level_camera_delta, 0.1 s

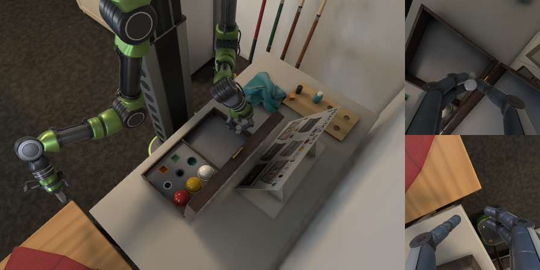R -529 988 343, 0 100 0, -47 0 88, 42, tips 0 -30 145, 12 29 146, -12 29 146. L 123 978 605, 1 100 1, 97 -1 -23, 13, tips 0 15 145, 12 -15 146, -12 -16 146. Base. Camera 1120, -2 86 50, 100 3 0

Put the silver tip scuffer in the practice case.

R500500500500500500501t500499500i500500500m500500500 L430501452499520501487t500494498i500506498m500506498 B500500500
